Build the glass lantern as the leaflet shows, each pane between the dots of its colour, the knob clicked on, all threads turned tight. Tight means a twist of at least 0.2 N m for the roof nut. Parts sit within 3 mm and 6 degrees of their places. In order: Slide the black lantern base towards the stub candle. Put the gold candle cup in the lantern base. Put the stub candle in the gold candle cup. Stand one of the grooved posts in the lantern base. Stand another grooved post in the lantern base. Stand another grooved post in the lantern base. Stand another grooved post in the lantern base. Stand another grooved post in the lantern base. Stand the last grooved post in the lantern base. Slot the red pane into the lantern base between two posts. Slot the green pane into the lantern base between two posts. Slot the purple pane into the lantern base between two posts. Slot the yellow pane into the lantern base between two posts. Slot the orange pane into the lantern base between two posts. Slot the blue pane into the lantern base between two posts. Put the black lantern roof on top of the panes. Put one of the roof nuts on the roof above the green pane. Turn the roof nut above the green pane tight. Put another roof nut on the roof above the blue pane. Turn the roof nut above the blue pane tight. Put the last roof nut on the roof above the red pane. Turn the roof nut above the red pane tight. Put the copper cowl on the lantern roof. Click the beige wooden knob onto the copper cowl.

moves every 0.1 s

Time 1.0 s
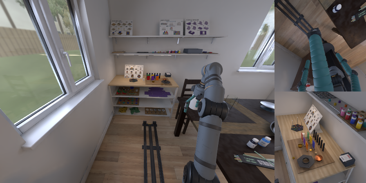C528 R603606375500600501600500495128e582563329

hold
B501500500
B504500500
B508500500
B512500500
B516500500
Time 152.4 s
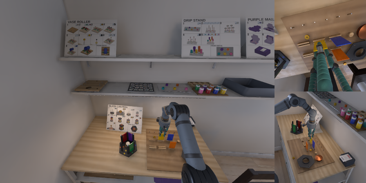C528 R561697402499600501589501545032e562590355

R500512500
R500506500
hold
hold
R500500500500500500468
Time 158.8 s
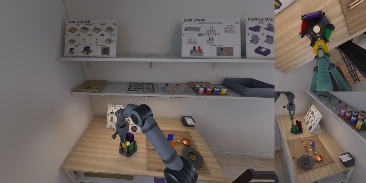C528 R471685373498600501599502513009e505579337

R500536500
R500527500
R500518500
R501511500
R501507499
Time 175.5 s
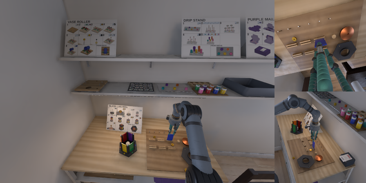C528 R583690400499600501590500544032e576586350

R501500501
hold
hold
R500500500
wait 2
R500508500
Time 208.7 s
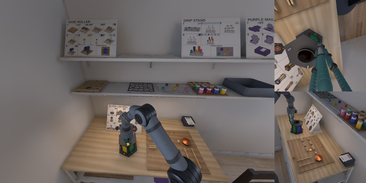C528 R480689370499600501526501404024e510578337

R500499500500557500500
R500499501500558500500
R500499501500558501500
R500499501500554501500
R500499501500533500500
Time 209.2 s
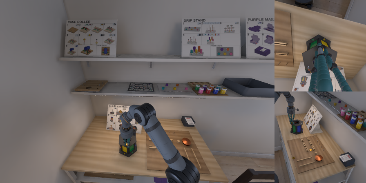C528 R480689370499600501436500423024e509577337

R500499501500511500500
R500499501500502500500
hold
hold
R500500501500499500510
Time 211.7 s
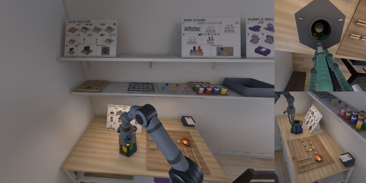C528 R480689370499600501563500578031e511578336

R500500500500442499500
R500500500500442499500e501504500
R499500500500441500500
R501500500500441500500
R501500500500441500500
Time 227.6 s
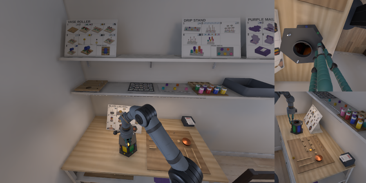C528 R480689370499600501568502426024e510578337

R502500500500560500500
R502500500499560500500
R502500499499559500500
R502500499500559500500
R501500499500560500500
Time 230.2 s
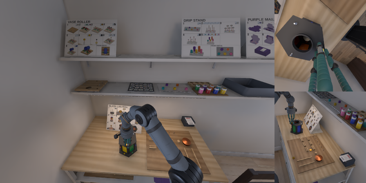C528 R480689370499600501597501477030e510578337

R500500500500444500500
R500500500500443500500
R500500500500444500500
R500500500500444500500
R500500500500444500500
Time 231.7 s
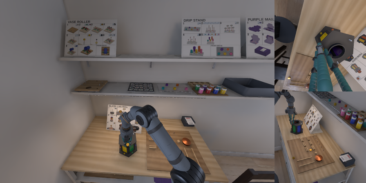C528 R480689370499600501410499543026e511579336

hold
hold
hold
hold
hold
R502500500500524500500
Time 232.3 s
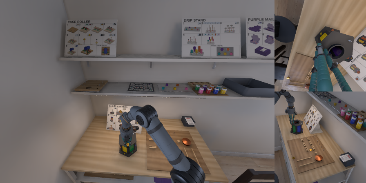C528 R480689370499600501409499542024e511579336

R502500500500547500500
R502500500500556500500
R502500500500556500500e501501500
R502500500500557500500
R502500500500557500500
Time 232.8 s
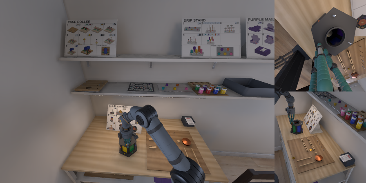C528 R480689370499600501494499600024e511579336

R501500500499556500500
R501500500499556500500
R501500500500556500500
R501500500500556500500
R501500500500556500500
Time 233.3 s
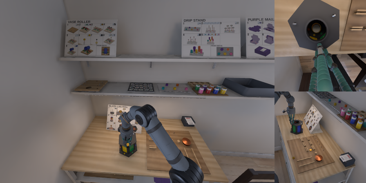C528 R480689370499600501584500554024e511579337

R501500500500556500500
R501500500500555500500e502501499
R501500500500555500500
R501500500500555500500
R501500500500556500500
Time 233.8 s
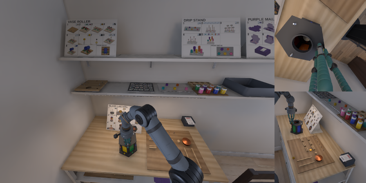C528 R480689370499600501594501465024e510578337

R501500500500556500500
R501500500500556500500
R501500500500556500500
R502500500500555500500
R502500500500555500500
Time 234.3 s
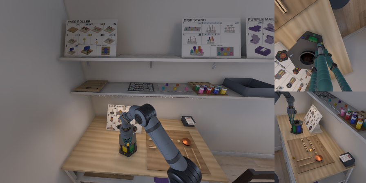C528 R480689370499600501506501400024e510578337

R502500500500552500500
R502500500500533500500
R502500500500513500500
hold
hold
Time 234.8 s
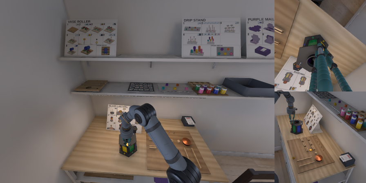C528 R480689370499600501467501406024e510577337

R502500500500501500510
R502500500500501500508
hold
hold
hold
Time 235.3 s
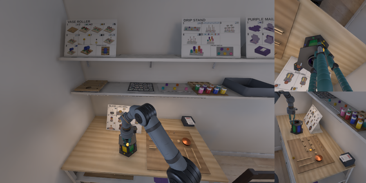C528 R480689370499600501466501406032e510577337

hold
hold
R502488501500499500508
R507478502500497500500
R525483504500489500500
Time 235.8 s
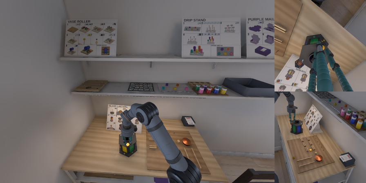C528 R481684371499600501468501405038e512574335

R543495507499481499500
R553504510499477500500
R554508511499476500500
R553511510500476500500
R551513510500476500500
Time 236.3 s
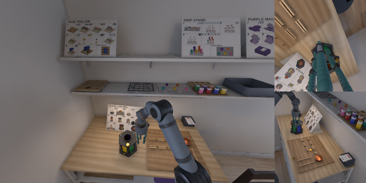C528 R511687376499600501513501401040e529572339

R551515509500476500500e534509509
R552516510500476499500
R552517510500476500500
R551517510500476500500
R551516509500476500500
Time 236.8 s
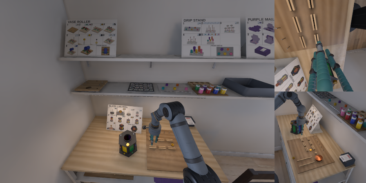C528 R539696382499600500556500417040e547578344

R552516510500476500500
R552517510500476500500
R551517509501476500500
R551517509501476500500
R551516510500476500500
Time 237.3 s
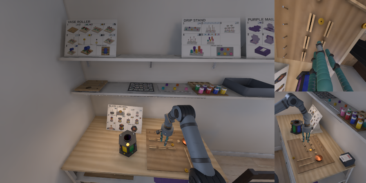C528 R567705387499600500587501450040e566586349

R548515510500477500500
R543514508501480500500
R536512506501483499500
R528509505501487499500
R518506504501491500500
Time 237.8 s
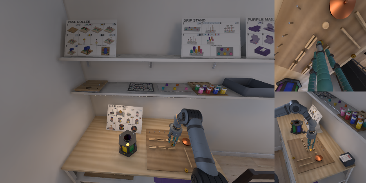C528 R586711391500600500598500479040e580595351

R511503502500495500500
R505501501
hold
R500500501
hold
hold
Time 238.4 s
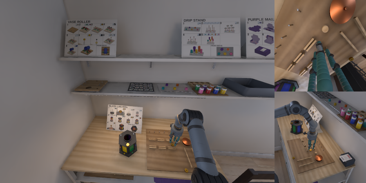C528 R589712391500600500599500483040e582597351

hold
R499507500500502500493
R499514500500504500500
R500517500500504500500
R500516499500502500494
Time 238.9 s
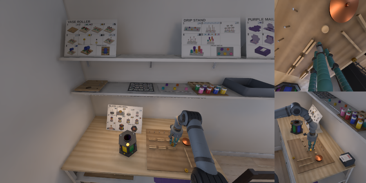C528 R589716391500600499598500479033e582600353

R500500500500500500500
R500501499500500500503
hold
hold
hold
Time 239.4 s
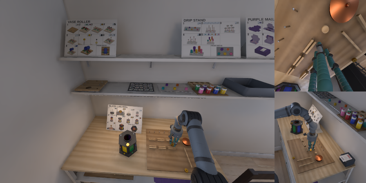C528 R589716391500600499598500479033e582600353

R500500500500500500496
R500500500500497500500
R500500501500493500500
R500500501501490500500
R499500500501490500500
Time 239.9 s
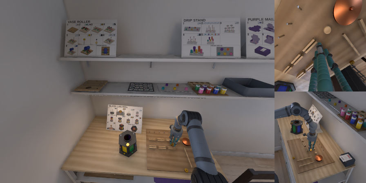C528 R589716391500600500599500488029e582600352

R499501500500493500500
R500504500
R501505500
R500505500
R500505500
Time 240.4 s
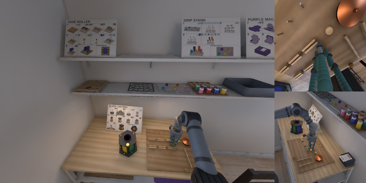C528 R589719391500600500600500494029e582602353

R500505500
R500505500
R500505500
R500503500
hold
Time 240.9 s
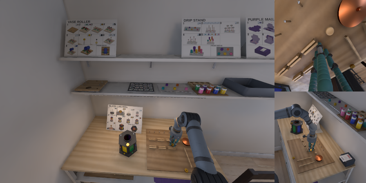C528 R589721391500600500600500494029e582603354

hold
R500500500500500500485
hold
hold
hold
hold
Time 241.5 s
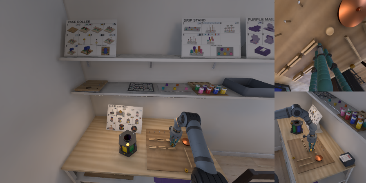C528 R589721391500600500600500494024e582604354

hold
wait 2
R500488500
R497476501500497500500
R482472502500485500500
R465475502500472500500
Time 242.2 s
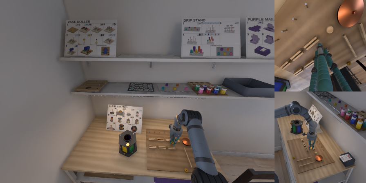C528 R585713392500600501600500504024e579597352

R454478504500464500500
R452480504499461500500
R451481504499460501500
R451481503500460501500
R451481503500460501500
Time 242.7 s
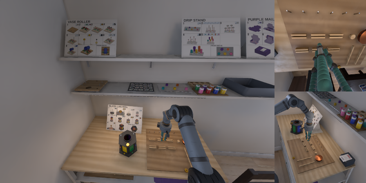C528 R560702393500600501572500569024e563588351

R450481504500459500500
R450481505500459500500
R450482504500460500500
R451481504500459501500
R451481504500459500500
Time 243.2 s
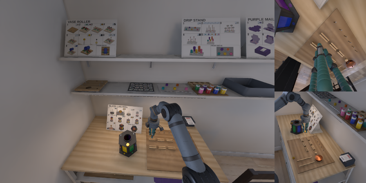C528 R533691395500600501503499600024e546584349

R450481504500459500500
R450482504500460500500
R452482504500461501500
R453482504500461501500
R458484504501465500500
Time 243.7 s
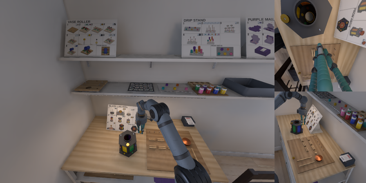C528 R506681397499600500433499574024e529584349

R463487503501470500500
R471491502501476500500
R478494502500482500500
R488500502500489500500
R495505501500495500500
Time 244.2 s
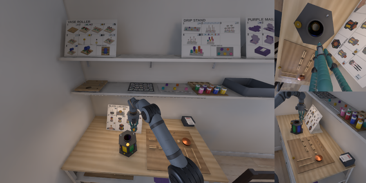C528 R492677399500600501409499542024e519586349

R499505500
hold
hold
hold
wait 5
R500509500
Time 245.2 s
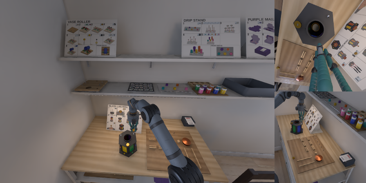C528 R491678399499600501409499541024e518586349

R500517500e502512502
R500517500e502511502
R500511500
R499505500
hold
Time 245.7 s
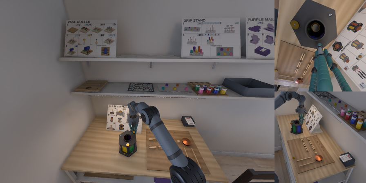C528 R491685399500600501409499541024e518591350

hold
hold
R500500500
R500502500
R500505500
R500506500
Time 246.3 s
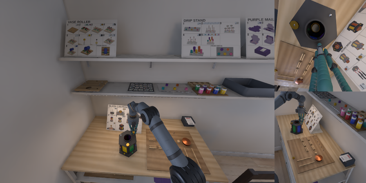C528 R491685399499600501409499541024e518591351

R500505500
R500505500
R500505500
R500505500
R500504500
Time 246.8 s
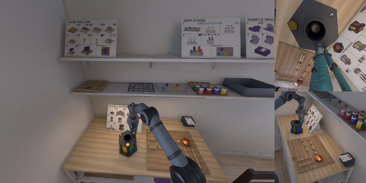C528 R491688399500600501409499541024e518593351

R500500500
hold
hold
hold
hold
hold
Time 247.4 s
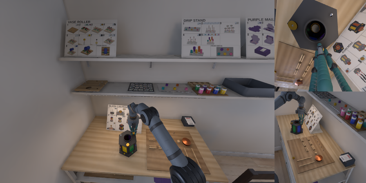C528 R491688399499600501409499541024e518593351

R501500500500525500500
R501500500500549500500
R501500500500558500500
R500500500500558500500
R500500500500559500500
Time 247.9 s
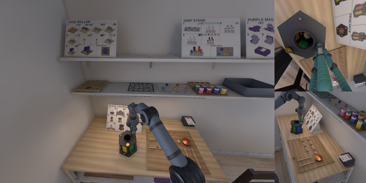C528 R491688399500600501466499594024e518592351

R500500500500559500500
R500500500500559500500
R500500501500559500500
R500500501500559500500e502502499
R500500501500559500500
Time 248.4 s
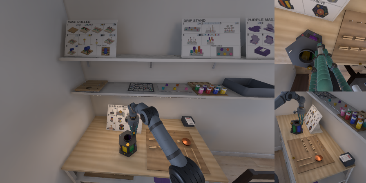C528 R491688399500600501569500572024e518592351

R500500501500559500500
R500500501501559500500
R500500501501559500500
R500500501500559500500
R500500501500559500500
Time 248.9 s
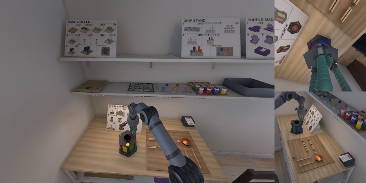C528 R491689399500600501592501460024e517592352

R500500501501559500500
R500500501501559500500
R501500501500559500500e502502500
R501500501500559500500
R501500501500559500500
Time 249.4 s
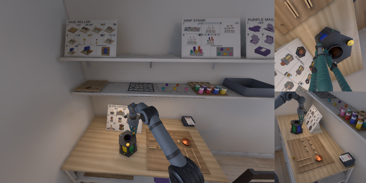C528 R491689399499600501504501400024e517592351

R501500501500559500500
R501500501500559500500
R501500501500559500500
R501500501500555500500
R501500501500534500500
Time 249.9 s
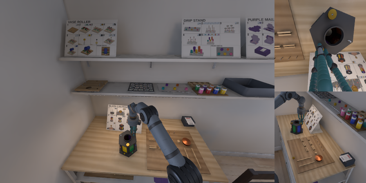C528 R491689399499600501416500446024e517591352

R501500501500512500500
hold
hold
R501500501500500500510
R501500501500500500507
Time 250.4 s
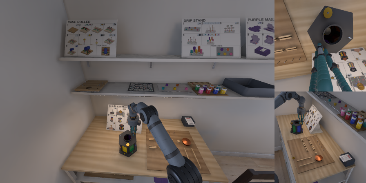C528 R491689399499600501413500451025e517591352

hold
hold
R500500499500495500500
R499500499500475500500
R499500499500453500500
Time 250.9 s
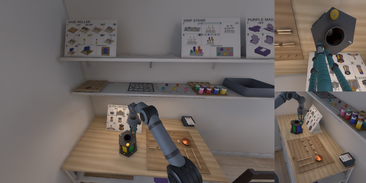C528 R491688399499600501422500438031e517591352

R500500500500443500500
R500500500500441500500
R500500500500441500500
R500500500500441500500e503504499
R500500500500441500500
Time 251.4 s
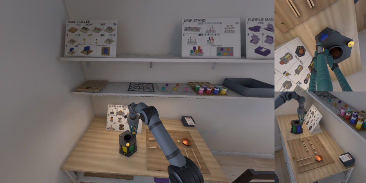C528 R491688399500600501531501405031e517591351

R500500500500441500500
R500500500500441500500
R500500500500440500500
R500500500500441500500
R500500500500441500500
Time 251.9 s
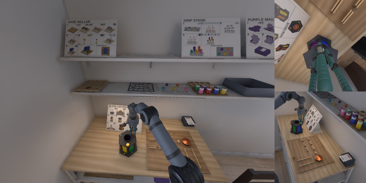C528 R491688399500600501599501486031e517592351

R500500500500441500500
R500500500500441500500
R500500500500442500500
R500500500500441500500
R500500500500441500500
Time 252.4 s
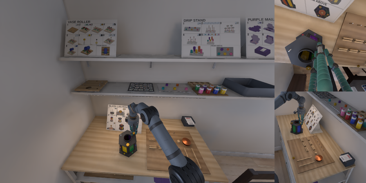C528 R491688399499600501556499583031e518591351

R500500500500441499500e502505499
R500500500500442499500
R501500500500441500500
R500501500500442500500
R500501500500441500500
